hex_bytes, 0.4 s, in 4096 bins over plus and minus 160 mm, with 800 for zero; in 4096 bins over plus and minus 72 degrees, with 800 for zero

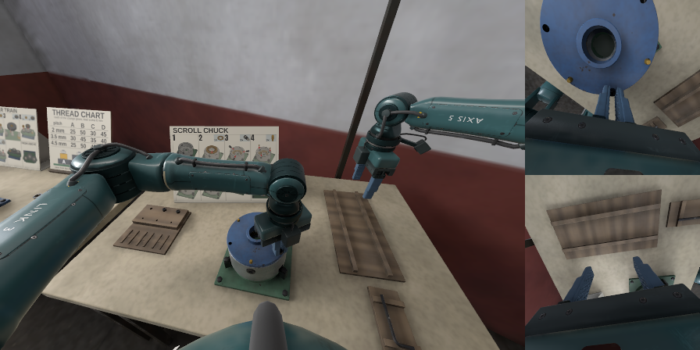R 283 324 386, 0 100 0, -6 0 -100, 71. L 42 399 237, 0 100 0, 92 0 39, 11. Base. Camera 524, 0 60 80, 100 0 0

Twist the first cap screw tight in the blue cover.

80080080080080080059F7F88008027FE80CD9FFFF800800800
